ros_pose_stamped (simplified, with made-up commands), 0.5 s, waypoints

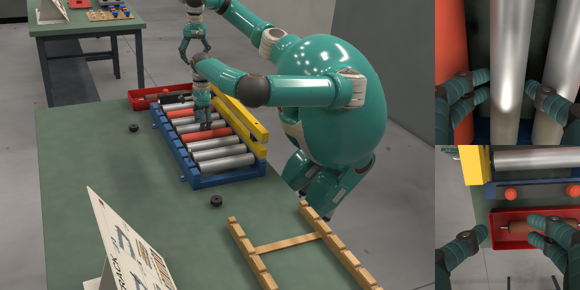R 383 -322 209, -1 0 -100, 100 -1 -1, 43, tips 0 -31 146, 12 29 146, -12 30 147. L 450 -63 59, 0 0 -100, -1 -100 0, 36, tips 0 27 145, 12 -26 147, -12 -26 147. Base. Camera 927 1214 796, -34 -79 -51, -93 37 3
right_pose: {position: {x: 0.3826, y: -0.3222, z: 0.2094}, orientation: {x: -0.710, y: -0.704, z: 0.003, w: 0.001}}
right_gripper: {position: 0.0431}
right_thumb: {thumb_x: 0.0000, thumb_y: -0.0305, thumb_z: 0.1456}
right_index: {index_x: 0.0115, index_y: 0.0294, index_z: 0.1464}
right_middle: {middle_x: -0.0115, middle_y: 0.0298, middle_z: 0.1467}
left_pose: {position: {x: 0.4497, y: -0.0632, z: 0.0586}, orientation: {x: -1.000, y: 0.003, z: 0.000, w: 0.000}}
left_gripper: {position: 0.0362}
left_thumb: {thumb_x: 0.0000, thumb_y: 0.0273, thumb_z: 0.1450}
left_index: {index_x: 0.0115, index_y: -0.0260, index_z: 0.1466}
left_middle: {middle_x: -0.0115, middle_y: -0.0261, middle_z: 0.1467}
base: {forward: 0.0000, left: 0.0000, turn_left: 0.000}

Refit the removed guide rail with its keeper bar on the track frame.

right_pose: {position: {x: 0.3652, y: -0.2450, z: 0.1988}, orientation: {x: -0.710, y: -0.704, z: 0.003, w: 0.001}}
right_gripper: {position: 0.0459}
right_thumb: {thumb_x: 0.0000, thumb_y: -0.0321, thumb_z: 0.1459}
right_index: {index_x: 0.0115, index_y: 0.0308, index_z: 0.1466}
right_middle: {middle_x: -0.0115, middle_y: 0.0313, middle_z: 0.1468}
left_pose: {position: {x: 0.4347, y: -0.0394, z: 0.1763}, orientation: {x: -0.959, y: 0.283, z: 0.002, w: 0.002}}
left_gripper: {position: 0.0392}
left_thumb: {thumb_x: 0.0000, thumb_y: 0.0279, thumb_z: 0.1450}
left_index: {index_x: 0.0115, index_y: -0.0284, index_z: 0.1466}
left_middle: {middle_x: -0.0115, middle_y: -0.0285, middle_z: 0.1467}
base: {forward: 0.0000, left: 0.0002, turn_left: 0.000}
